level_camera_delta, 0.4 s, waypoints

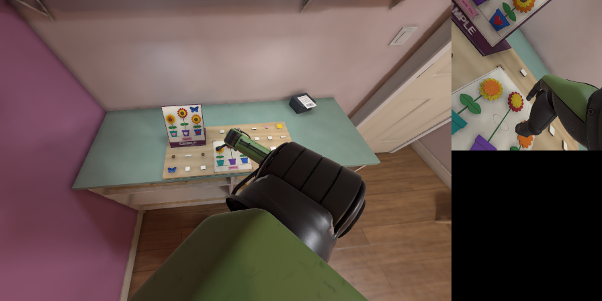R 46 705 489, 26 97 3, -22 3 98, 37, tips 15 12 124, 15 84 126, 6 44 74, -10 40 66. Base. Head -46 57. Camera 756, 0 84 54, 100 0 0

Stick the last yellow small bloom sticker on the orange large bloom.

R641495578509486464499t500500500i500499499m500500500r500500500 B500500500
